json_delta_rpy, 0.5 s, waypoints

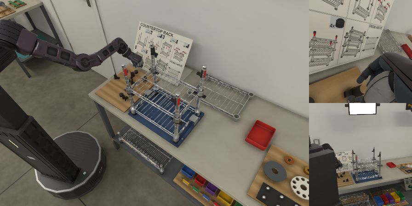R 484 -512 103, 2 -2 -100, 10 -99 2, 14, tips 13 20 104, 13 58 105, 5 37 62, -8 34 55, -18 33 50. Base. Camera -460 -921 934, 61 21 -76, 25 -97 -6

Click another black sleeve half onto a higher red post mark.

{"arm": {"position": {"x": -13.0, "y": 54.4, "z": -25.4}, "rotation": {"roll": 1.6, "pitch": -1.6, "yaw": -6.0}, "thumb": {"thumb_x": -0.7, "thumb_y": -0.2, "thumb_z": 0.4}, "index": {"index_x": -0.5, "index_y": 0.5, "index_z": 0.4}, "middle": {"middle_x": -0.1, "middle_y": -0.1, "middle_z": -0.6}, "ring": {"ring_x": -0.1, "ring_y": -0.3, "ring_z": -0.2}, "little": {"little_x": 0.3, "little_y": 0.1, "little_z": -0.7}}, "base": {"forward": 0.1, "left": 0.2, "turn_left": 0.0}}
